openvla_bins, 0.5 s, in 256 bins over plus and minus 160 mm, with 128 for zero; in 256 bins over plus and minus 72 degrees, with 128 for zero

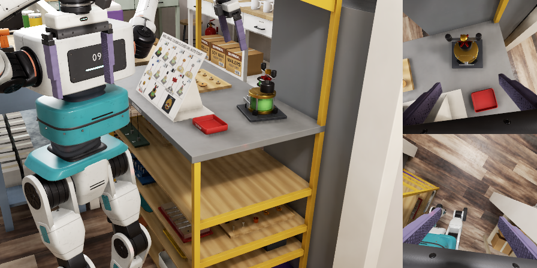R -266 -112 1026, -1 90 43, -67 31 -68, 128. L 128 -347 1712, 25 82 51, 38 40 -84, 127. Base. Camera 727, 1 -91 -43

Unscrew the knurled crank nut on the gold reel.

128 128 128 128 128 128 255 149 172 165 124 125 137 102 128 128 128
